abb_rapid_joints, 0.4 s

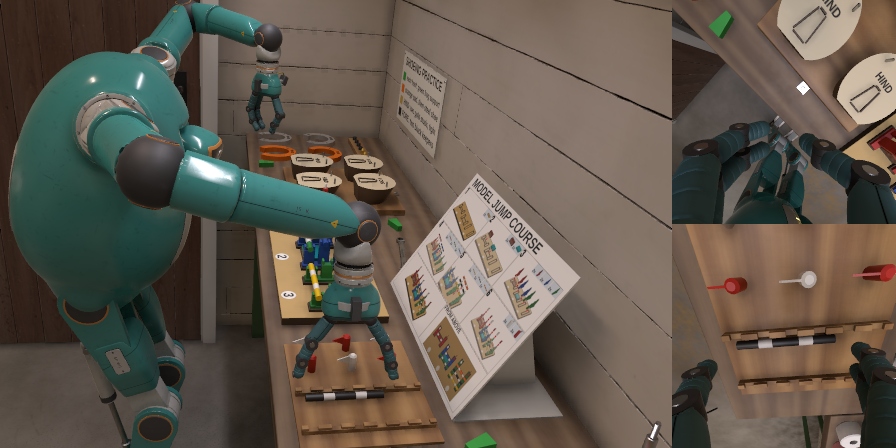R joints 65 98 -71 96 90 -74 17, 399 -549 66, 0 -17 -98, 100 -1 0, 126, tips 0 -75 145, 12 73 147, -12 74 147. L joints 88 103 -68 132 -72 86 4, 317 332 190, 1 0 -100, 70 -72 1, 28, tips 0 23 145, 12 -22 146, -12 -22 147. Torso joints 479. Base. Camera 203 -1318 685, 18 89 -42, 98 -16 9
T_ROB_R: MoveAbsJ [64.8,97.5,-71.2,96.1,89.8,-74.0,17.3], vmax, fine, tool0;
T_ROB_R: g_MoveTo 126.1;
T_ROB_R: Set_thumb [0.0,-75.4,145.2];
T_ROB_R: Set_index [11.5,73.5,146.9];
T_ROB_R: Set_middle [-11.5,74.0,147.0];
T_ROB_L: MoveAbsJ [88.2,103.1,-68.1,131.6,-72.3,85.8,3.7], vmax, fine, tool0;
T_ROB_L: g_MoveTo 27.9;
T_ROB_L: Set_thumb [0.0,23.3,145.2];
T_ROB_L: Set_index [11.5,-21.8,146.4];
T_ROB_L: Set_middle [-11.5,-21.6,146.6];
Set_torso [479.3];
Set_base [0.0,0.0,0.0];

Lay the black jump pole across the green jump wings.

T_ROB_R: MoveAbsJ [63.9,95.9,-72.1,93.6,89.2,-72.4,19.3], vmax, fine, tool0;
T_ROB_R: Set_index [11.5,73.6,146.9];
T_ROB_R: Set_middle [-11.5,74.3,146.2];
T_ROB_L: MoveAbsJ [88.1,103.0,-68.1,131.5,-72.3,85.7,3.6], vmax, fine, tool0;
T_ROB_L: g_MoveTo 28.1;
T_ROB_L: Set_thumb [0.0,24.1,145.2];
T_ROB_L: Set_index [11.5,-21.9,146.4];
T_ROB_L: Set_middle [-11.5,-21.7,146.5];
Set_base [0.1,0.0,0.0];
